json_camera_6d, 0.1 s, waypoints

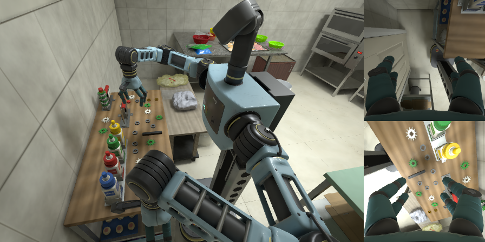R -235 -100 819, -5 75 66, -98 -18 12, 69, tips 18 -43 131, 19 43 131, -19 43 131, -19 -43 131. L -63 260 439, -4 75 67, -18 -66 73, 112, tips 19 66 131, 19 -66 131, -19 -66 131, -19 66 131. Base. Camera 1628, 5 -75 -66
{"right": {"position": [-0.235, -0.100, 0.819], "rotation": [-0.210, 0.638, -0.741, -0.976, -0.179, 0.123], "gripper": 0.069, "thumb": [0.018, -0.043, 0.131], "index": [0.019, 0.043, 0.131], "middle": [-0.019, 0.043, 0.131], "ring": [-0.019, -0.043, 0.131]}, "left": {"position": [-0.063, 0.260, 0.439], "rotation": [-0.982, 0.091, -0.166, -0.184, -0.660, 0.728], "gripper": 0.112, "thumb": [0.019, 0.066, 0.131], "index": [0.019, -0.066, 0.131], "middle": [-0.019, -0.066, 0.131], "ring": [-0.019, 0.066, 0.131]}, "base": [0.000, 0.000, 0.000]}

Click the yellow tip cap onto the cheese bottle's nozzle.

{"right": {"position": [-0.228, -0.105, 0.818], "rotation": [-0.211, 0.641, -0.738, -0.977, -0.172, 0.129], "gripper": 0.070, "thumb": [0.018, -0.043, 0.131], "index": [0.019, 0.043, 0.131], "middle": [-0.019, 0.042, 0.131], "ring": [-0.019, -0.042, 0.131]}, "left": {"position": [-0.063, 0.260, 0.438], "rotation": [-0.982, 0.090, -0.167, -0.184, -0.660, 0.729], "gripper": 0.112, "thumb": [0.019, 0.066, 0.131], "index": [0.019, -0.066, 0.131], "middle": [-0.019, -0.066, 0.131], "ring": [-0.019, 0.066, 0.131]}, "base": [0.000, 0.000, 0.000]}
